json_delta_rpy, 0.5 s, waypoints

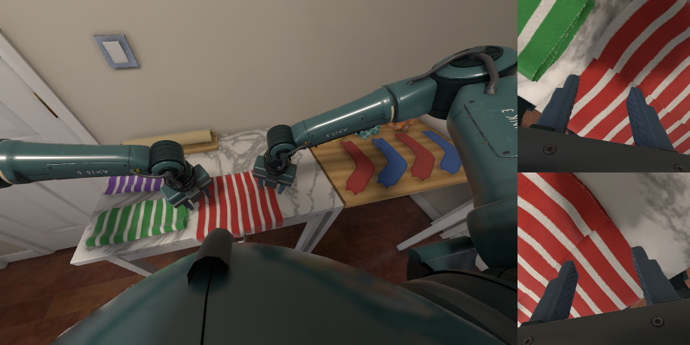R 422 -118 902, 15 3 -99, -45 -89 -10, 55. L 418 106 902, 16 -3 -99, 50 -86 11, 49. Base. Head -11 49. Camera 106 -16 1350, 65 -13 -75, -20 -98 0

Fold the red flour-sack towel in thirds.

{"right": {"position": {"x": -34.5, "y": -8.0, "z": 10.7}, "rotation": {"roll": 2.7, "pitch": -4.8, "yaw": -17.5}, "grip": 0.53}, "left": {"position": {"x": -28.0, "y": 5.3, "z": 10.7}, "rotation": {"roll": -3.5, "pitch": -4.8, "yaw": 17.2}, "grip": 0.52}, "base": {"forward": 0.0, "left": -0.1, "turn_left": 0.0}}
